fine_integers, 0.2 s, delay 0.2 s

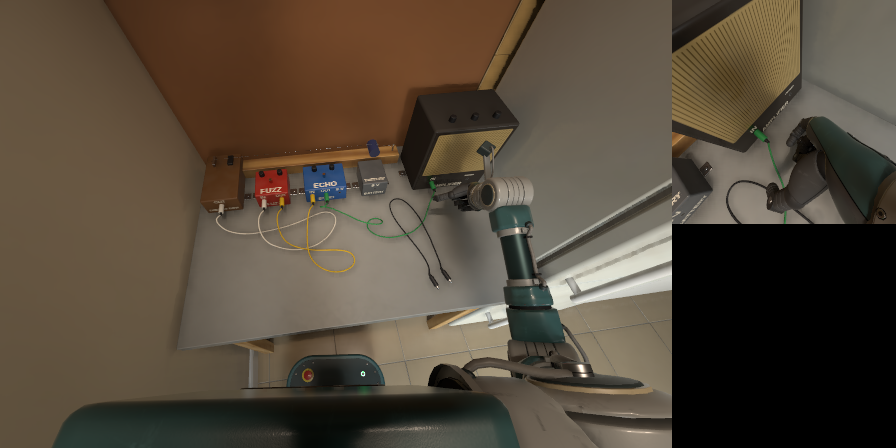R 558 -323 81, 36 57 -74, 46 -80 -39, 38, tips 16 9 119, 15 80 112, 6 44 74, -10 40 66, -21 39 59. Base. Head -1 59. Camera 120 -6 669, 51 -1 -86, -2 -100 0
55794,-32345,8108,-24780,-4888,-6660,3783,1575,884,11933,1541,7960,11247,649,4376,7422,-953,4020,6591,-2137,3935,5918,0,0,0,-220,10299

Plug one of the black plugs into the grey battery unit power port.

53228,-31786,7711,-23275,-9321,-5135,1456,1743,2604,10636,1692,6602,10750,570,4364,7384,-962,3961,6574,-2117,3927,5846,20,9,4,-229,10295
